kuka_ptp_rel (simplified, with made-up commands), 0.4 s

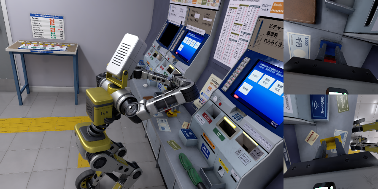R joints 133 35 -119 109 -63 90 -23, 389 -181 149, -2 -21 -98, -100 9 0, 29. L joints 95 9 -96 65 87 -93 126, 539 61 39, 7 18 -98, 94 -34 1, 29. Torso joints 239. Base. Camera -447 -945 778, 52 73 -44, 84 -53 11

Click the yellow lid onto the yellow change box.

R: PTP_REL {A1 0.26, A2 0.17, A3 0.06, A4 0.46, A5 0.03, A6 -0.02, A7 0.29}
R: GRIP(24.0)
L: PTP_REL {A1 1.43, A2 0.32, A3 1.00, A4 0.65, A5 0.60, A6 -1.61, A7 0.13}
L: GRIP(24.4)
